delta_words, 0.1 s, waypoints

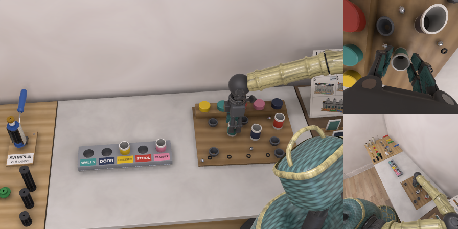R 254 1483 1257, -1 100 0, 9 0 -100, 48. Base. Camera 1551, 0 75 66, 100 0 0

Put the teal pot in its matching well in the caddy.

R right 0 cw 1 close 13 B500500500
